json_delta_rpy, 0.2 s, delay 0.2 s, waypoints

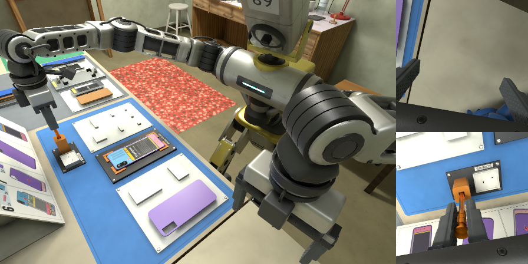R 566 -335 109, 0 0 -100, 12 99 0, 13. L 450 250 177, 0 0 -100, 0 100 0, 110. Base. Camera 661 275 523, -56 -49 -66, -68 73 4

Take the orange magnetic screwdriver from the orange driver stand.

{"right": {"position": {"x": -0.1, "y": 0.1, "z": 26.3}, "rotation": {"roll": 0.1, "pitch": 0.2, "yaw": -0.9}, "grip": 0.00}, "left": {"position": {"x": 0.6, "y": -0.3, "z": -0.7}}, "base": {"forward": -0.3, "left": 0.0, "turn_left": 0.0}}
